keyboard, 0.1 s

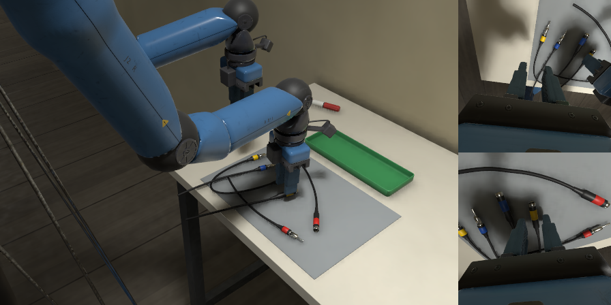R 116 679 790, 0 100 0, 40 0 -92, 28. L 18 564 926, 0 100 0, 59 0 -81, 28. Base. Camera 1570, -1 60 80, 100 2 0

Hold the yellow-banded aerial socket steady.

R> f7 s1
